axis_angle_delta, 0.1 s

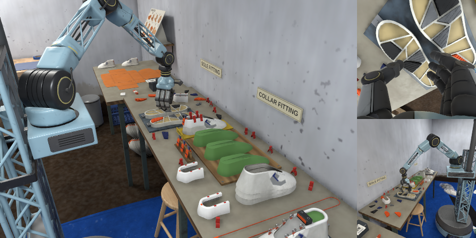R 679 423 79, 0 0 -100, -75 -66 0, 63, tips 0 -44 176, 30 41 178, 0 42 178, -30 41 178. Base. Camera 66 -983 717, 39 81 -44, 89 -45 -3

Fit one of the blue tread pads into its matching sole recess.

position: -0.7 -1.4 0.1; rotation: -0.03 0.01 1.00 0.8; gripper: 7.2; thumb: 0.0 -0.5 0.0; index: 0.0 0.6 0.0; middle: 0.0 0.5 0.0; ring: 0.0 0.6 0.0
